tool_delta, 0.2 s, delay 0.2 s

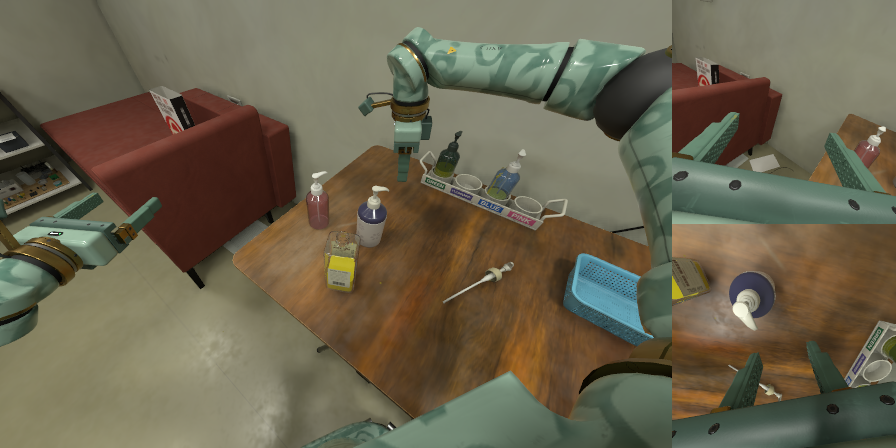R 153 329 469, 11 99 -1, 19 -2 98, 52. L -375 296 315, 8 14 99, 100 2 -9, 100. Base. Head -20 48. Camera 556, 0 74 67, 100 0 0

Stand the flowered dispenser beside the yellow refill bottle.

R556469495503511525500 L500500500 B500500500 E501500
